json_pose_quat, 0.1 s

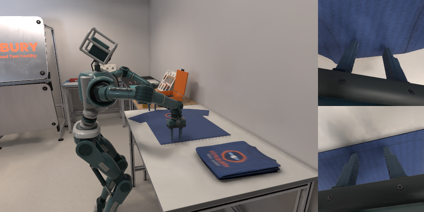R 468 -318 29, -1 0 -100, -100 0 1, 45. L 474 303 29, 0 0 -100, -100 0 0, 45. Base. Camera 42 -1416 581, 27 92 -28, 96 -28 -1
{"right": {"position": [0.468, -0.318, 0.029], "rotation": [0.004, 0.706, -0.708, -0.006], "gripper": 0.045}, "left": {"position": [0.474, 0.303, 0.029], "rotation": [0.001, -0.705, 0.709, 0.000], "gripper": 0.045}, "base": [0.000, 0.000, 0.000]}

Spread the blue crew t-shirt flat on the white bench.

{"right": {"position": [0.468, -0.318, 0.021], "rotation": [0.003, 0.706, -0.708, -0.005]}, "left": {"position": [0.474, 0.303, 0.021]}}
